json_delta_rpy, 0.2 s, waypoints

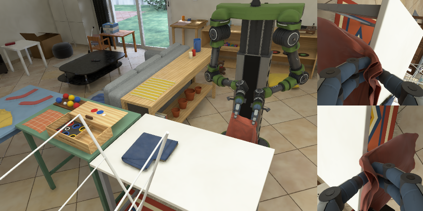R 407 35 880, 60 4 -80, -77 -21 -60, 0, tips 0 -6 146, 12 10 148, -12 11 148. L 407 156 859, 73 5 -68, 66 19 72, 0, tips 0 8 145, 12 -8 147, -12 -6 147. Base. Camera 1801 401 1852, -69 -50 -52, -54 84 -9

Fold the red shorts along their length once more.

{"right": {"position": {"x": -0.2, "y": -1.4, "z": -3.7}, "thumb": {"thumb_x": 0.0, "thumb_y": 31.5, "thumb_z": -20.8}, "index": {"index_x": 0.0, "index_y": -26.9, "index_z": -14.6}, "middle": {"middle_x": 0.0, "middle_y": -25.9, "middle_z": -13.9}}, "left": {"position": {"x": 0.2, "y": 0.8, "z": -4.1}, "rotation": {"roll": 0.1, "pitch": 0.0, "yaw": 0.1}, "thumb": {"thumb_x": 0.0, "thumb_y": -29.8, "thumb_z": -19.2}, "index": {"index_x": 0.0, "index_y": 24.4, "index_z": -13.4}, "middle": {"middle_x": 0.0, "middle_y": 26.2, "middle_z": -15.0}}, "base": {"forward": -0.2, "left": 0.0, "turn_left": 0.0}}
